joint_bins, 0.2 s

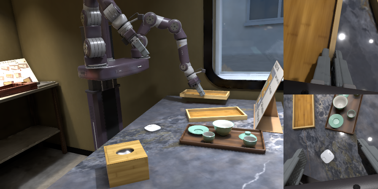R joints 17 1 4 128 53 39 81, 418 -178 417, 43 39 -81, 67 -74 0, 94. L joints 37 31 66 76 151 26 7, 414 397 73, 51 12 -85, 25 -97 1, 10. Torso joints 774. Base. Camera 1112 -984 503, -65 71 -26, 75 66 -8

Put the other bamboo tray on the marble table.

128 128 128 128 128 128 128 255 128 128 128 128 129 126 127 0 128 128 128 128
